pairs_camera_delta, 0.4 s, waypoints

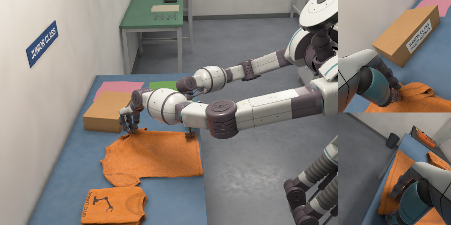R 111 106 1917, 4 89 46, -6 46 -89, 33, tips 21 26 154, 30 79 155, 6 79 155. L -187 82 1855, 4 86 51, 81 27 -52, 0, tips 20 -45 154, 30 -64 155, 6 -63 154. Base. Camera 1892, -4 -86 -51

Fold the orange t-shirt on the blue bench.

R: position x=+0 y=+9 z=-3 rotation rx=-1.0 ry=+0.0 rz=+0.0 grip=-20 thumb thumb_x=+1 thumb_y=+11 thumb_z=+0 index index_x=+0 index_y=-10 index_z=+0 middle middle_x=+0 middle_y=-10 middle_z=+0 | L: position x=-1 y=+1 z=+0 thumb thumb_x=+1 thumb_y=-6 thumb_z=-1 index index_x=+0 index_y=+5 index_z=-2 middle middle_x=+0 middle_y=+1 middle_z=+0 | base forward=+0 left=+0 turn_left=+0.0
